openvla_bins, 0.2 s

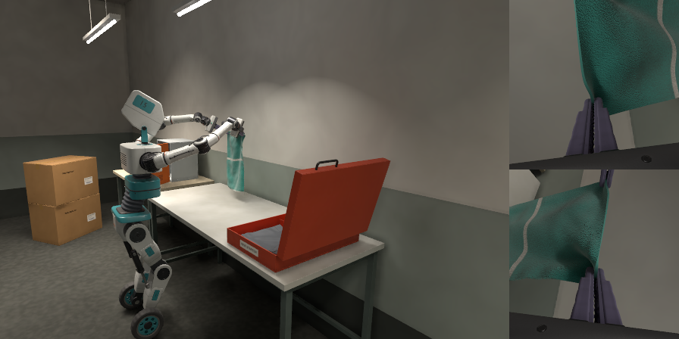R -89 -260 2375, 23 19 95, 39 -92 9, 3. L -216 -295 2564, 83 39 40, -39 92 -9, 3. Base. Camera 1512, 1 -98 -19

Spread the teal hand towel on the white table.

142 129 138 131 129 121 1 142 129 139 132 129 122 1 128 128 128
